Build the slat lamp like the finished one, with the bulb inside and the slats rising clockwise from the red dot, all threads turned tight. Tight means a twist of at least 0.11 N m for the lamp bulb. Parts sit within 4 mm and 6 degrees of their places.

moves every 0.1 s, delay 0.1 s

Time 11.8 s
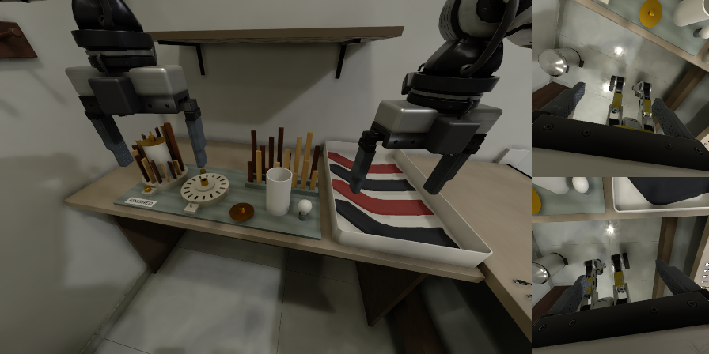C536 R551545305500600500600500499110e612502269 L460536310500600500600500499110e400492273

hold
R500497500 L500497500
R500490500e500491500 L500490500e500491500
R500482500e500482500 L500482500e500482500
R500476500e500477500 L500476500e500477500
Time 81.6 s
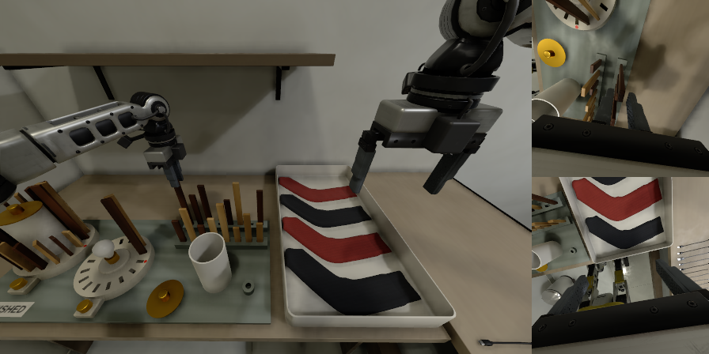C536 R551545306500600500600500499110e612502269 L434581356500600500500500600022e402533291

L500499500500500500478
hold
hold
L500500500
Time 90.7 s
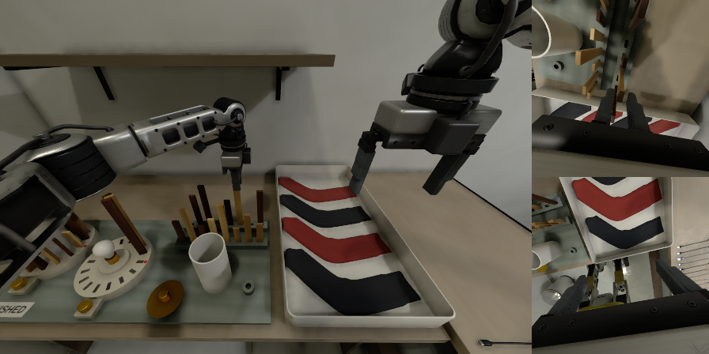C536 R551545306500600500600500499110e612502269 L479584356500600500500500600022e429534304

hold
hold
L500499500
L500492500
L500485500
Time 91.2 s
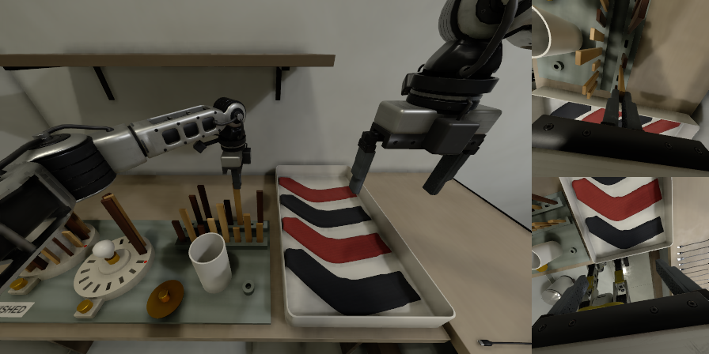C536 R551545306500600500600500499110e612502269 L479584356500600500500500600007e429534304

L500484500
L500488500
L500493500
L500497499
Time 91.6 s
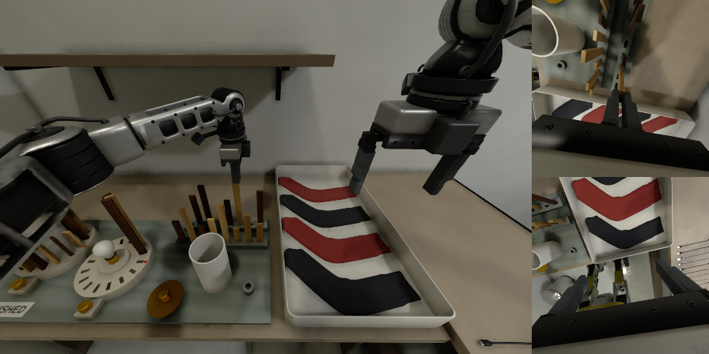C536 R551545306500600500600500499110e612502269 L479578356500600500500500600007e430531304

L499498493500498500500
L497497488500494500500
L492496485500489500500
L487496484500485500500
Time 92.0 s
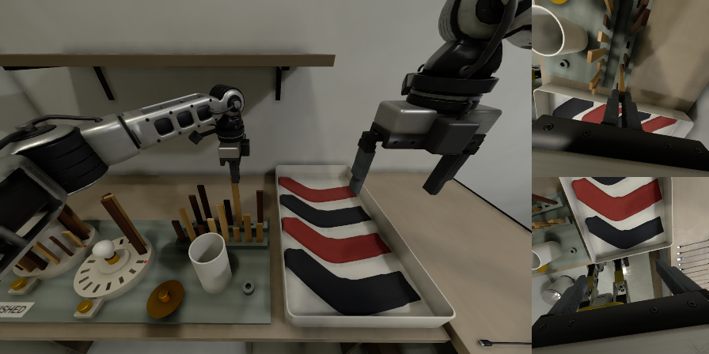C536 R551545306500600500600500499110e612502269 L478577353500600500496500600007e427531303

L483496488500482500500
L481496492500481500500
L478497495499481500500
L474497497499481500500
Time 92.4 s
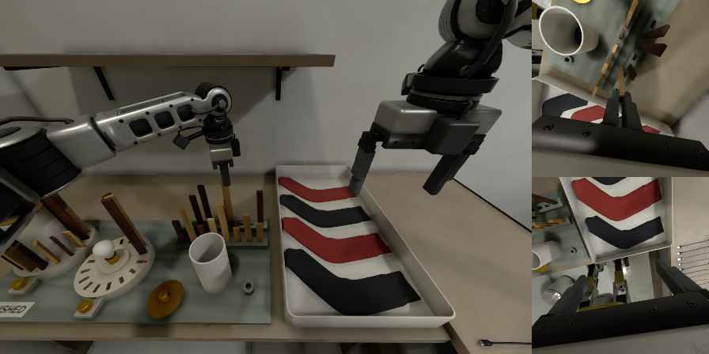C536 R551545306500600500600500499110e612502269 L472575348500600501471499596007e419530300

L471497499500480500500
L469497500500480500500
L467497501500480500500
L465497502500480500500
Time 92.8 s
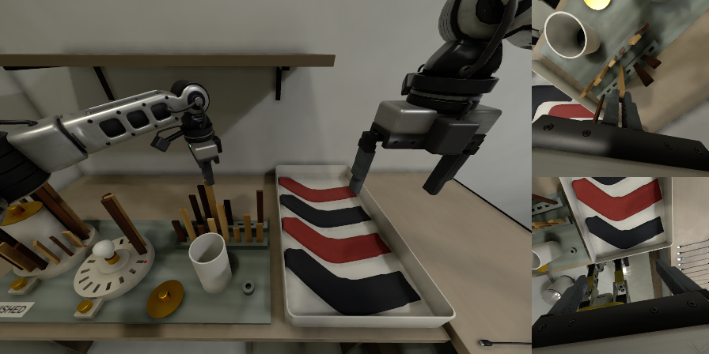C536 R551545306500600500600500499110e612502269 L460574347500600500445500583007e410530296

L464496503500481500500
L464496503500481500500
L463497504500480500500
L462497504500480500500
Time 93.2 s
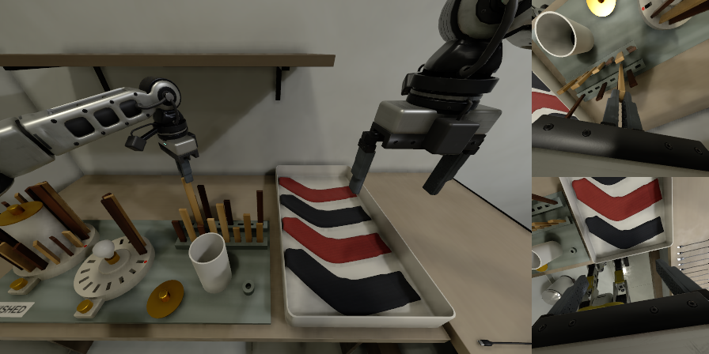C536 R551545306500600500600500499110e612502269 L444572348500600500423500564007e402530291

L462497503500480501500
L462497503500480501500
L461497503500481500500
L460497504500481500500
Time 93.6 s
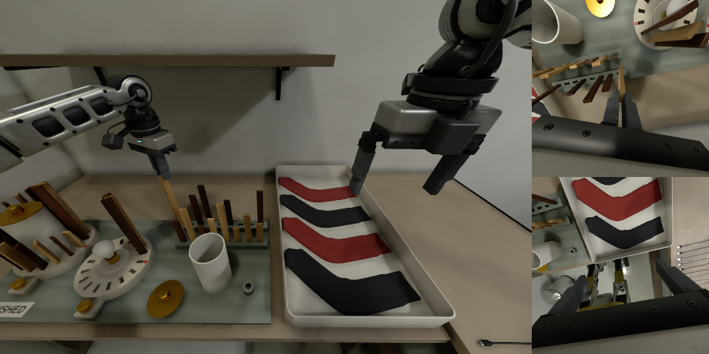C536 R551545306500600500600500499110e612502269 L428571349500600500408500538007e396530286

L458498503500482500500
L456498501500484500500
L451500496500486500500
L449504490500487501500
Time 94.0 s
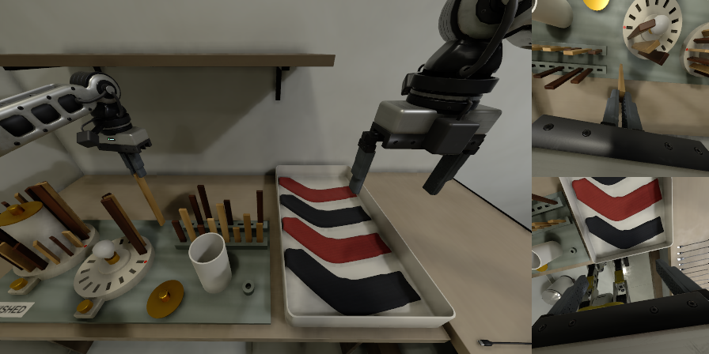C536 R551545306500600500600500499110e612502269 L410570350500600500401500513007e392530282

L457508483500491501500
L470511479
L483510480
L491508484
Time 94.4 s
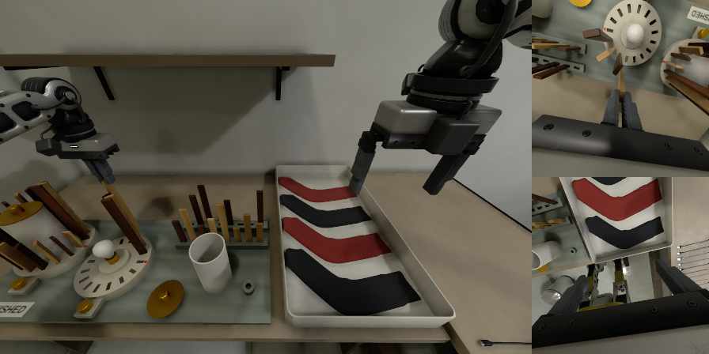C536 R551545306500600500600500499110e612502269 L392573344500600500400500500007e385531273

L496504492
hold
hold
L501502498
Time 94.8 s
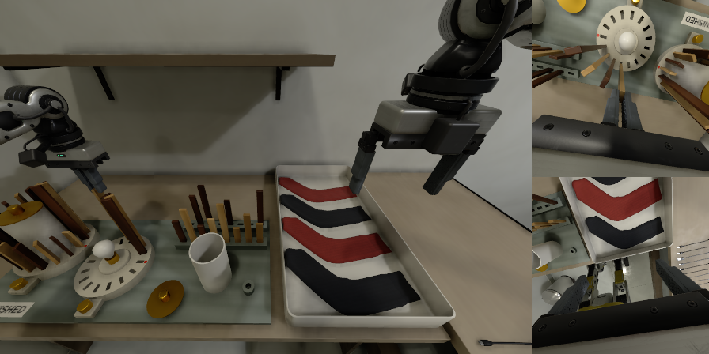C536 R551545306500600500600500499110e612502269 L390575340500600500400500500007e382532269

L501503496
L500504497
L500504499
L500506500
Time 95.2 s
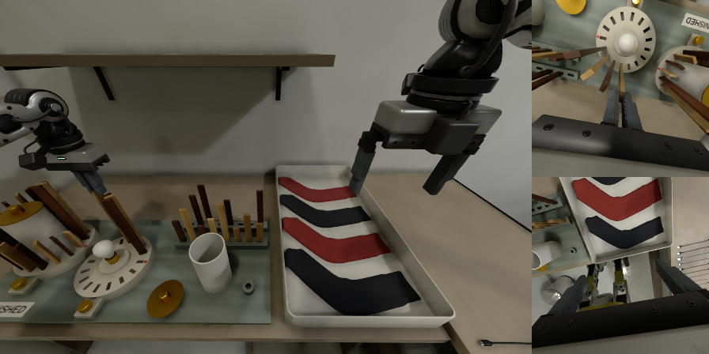C536 R551545306500600500600500499110e612502269 L390576339500600500400500500007e381533268

L500507500
L500505500
hold
hold
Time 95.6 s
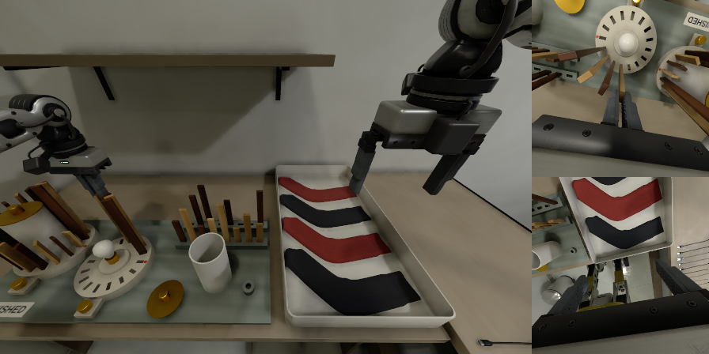C536 R551545306500600500600500499110e612502269 L390579339500600500400500500007e381533268

hold
L500505500e499498499
L500509500
L500508500
L500504500500500500510
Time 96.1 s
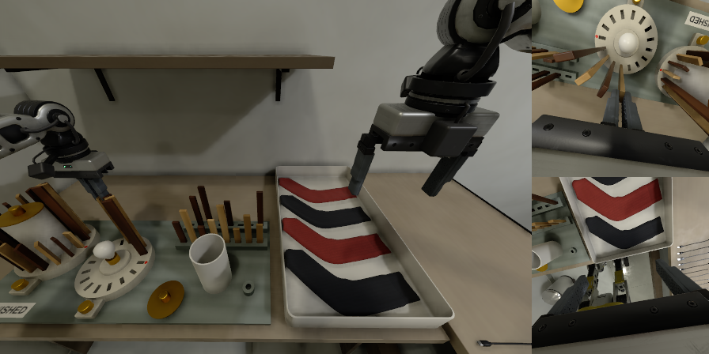C536 R551546306500600500600500499110e612502269 L390582339500600500400500500007e381534268

L500501500500500500506
hold
hold
L500497500
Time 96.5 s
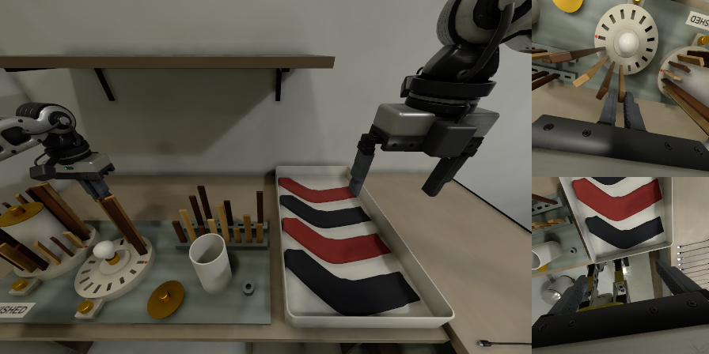C536 R551546306500600500600500499110e612502269 L390582339500600500400500500013e381534268

L500487500
L501477501
L505477502500503500500
L510484503500506500500
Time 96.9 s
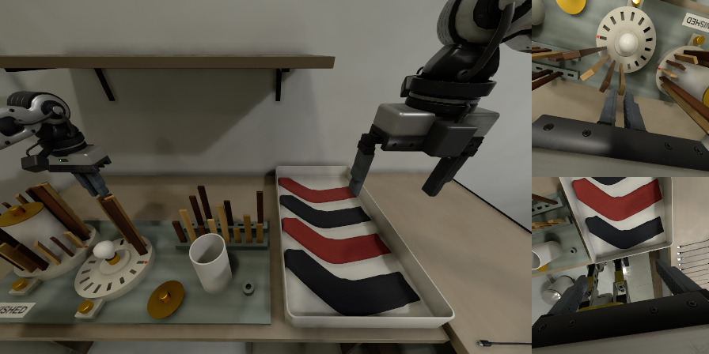C536 R551546306500600500600500499110e612502269 L390576339500600500400500500013e381533268

L517491505500510500500
L523494506500514500509
L525497507500517500500
L523499507500518499500
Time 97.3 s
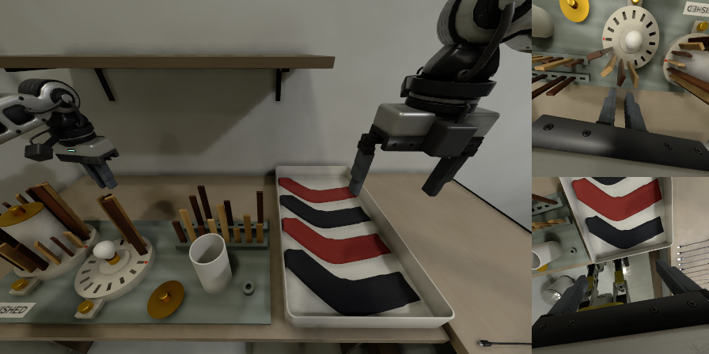C536 R551546306500600500600500499110e612502269 L398572341500600500401500517022e383531271

L522501506500519499500
L522502506500520500500
L522502506500520500500
L522502506500520500500
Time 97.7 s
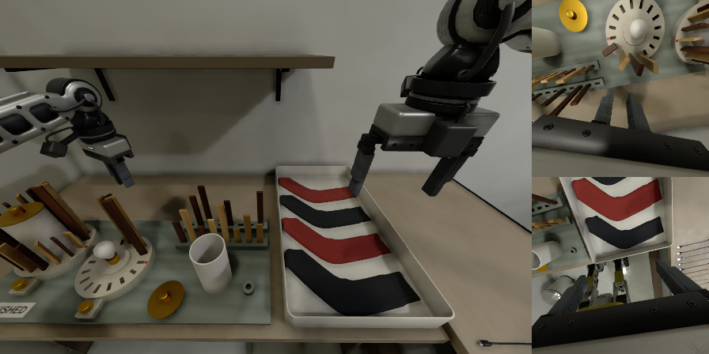C536 R551546306500600500600500499110e612502269 L408572344500600500410500544022e386531276

L522502506500519500500
L522502507500519500500
L522502506500520500500
L521502506500520500500e510497510
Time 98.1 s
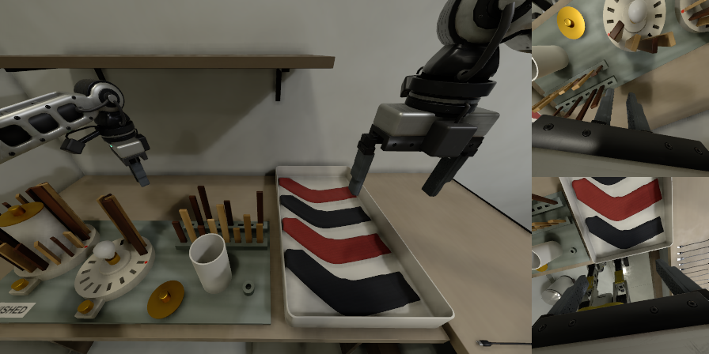C536 R551546306500600500600500499110e612502269 L417573347500600500427500568022e390532280

L521502506500520500500
L522501506500519500500
L522502506500519499500
L522503506500520499500
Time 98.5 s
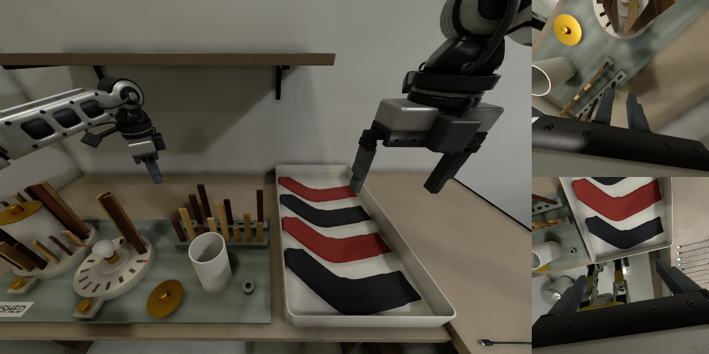C536 R551545306500600500600500499110e612502269 L426573349500600500450500587022e394530285

L522502506500520500500
L522502506500519500500
L521503506500517500500
L521504506500515500500
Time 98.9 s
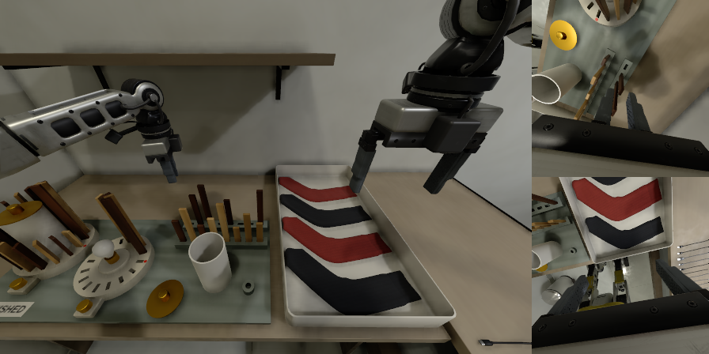C536 R551545306500600500600500499110e612502269 L436574352500600499477501597022e400530290

L525505507500514500500
L528507508501514500500
L523510506501510500500
L515512504500505500500
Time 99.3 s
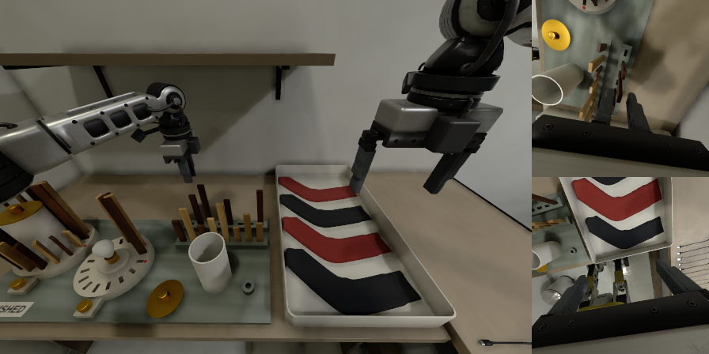C536 R551545306500600500600500499110e612502269 L446576355500600500497500600022e407531294

L506508502
hold
L500500500
hold
L500501500
L500507500
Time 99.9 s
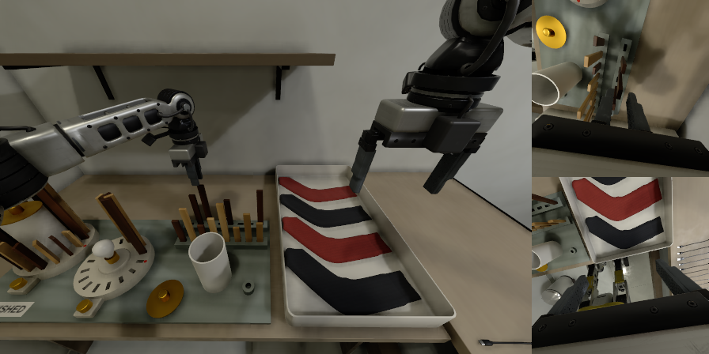C536 R551545306500600500600500499110e612502269 L449579356500600500500500600022e409532296

L500514499
L500516499
L500514500
L500508500
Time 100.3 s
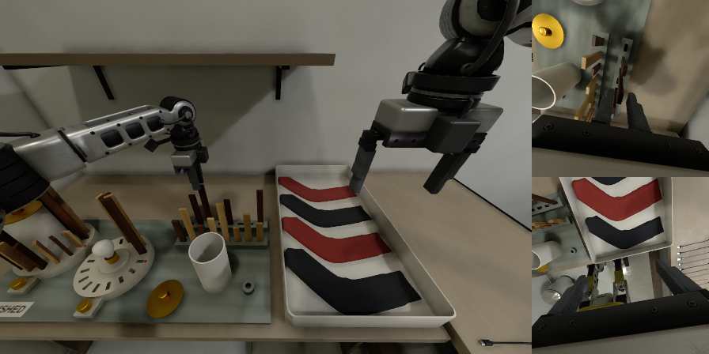C536 R551545306500600500600500499110e612502269 L449584355500600500500500600022e409534296

hold
hold
L500500500500500500478
hold
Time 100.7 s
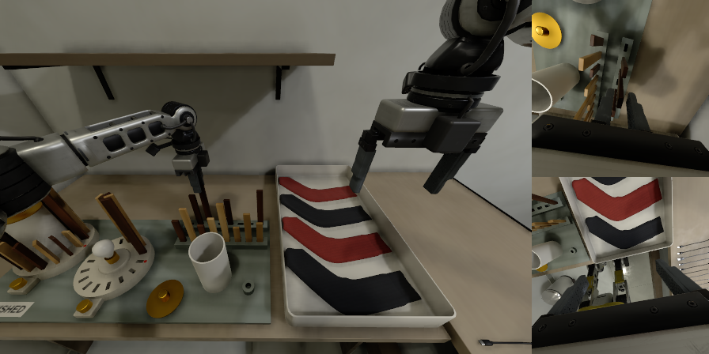C536 R551545306500600500600500499110e612502269 L449586355500600500500500600022e409535296

hold
hold
L500498500
L500487500
L500476500
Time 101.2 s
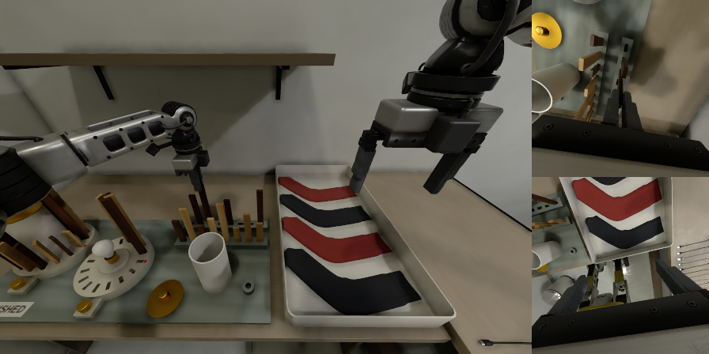C536 R551545306500600500600500499110e612502269 L449586355500600500500500600007e409535296

L500476496500504500500
L498482491500508500500
L494488487500511500500
L490492487500514500500
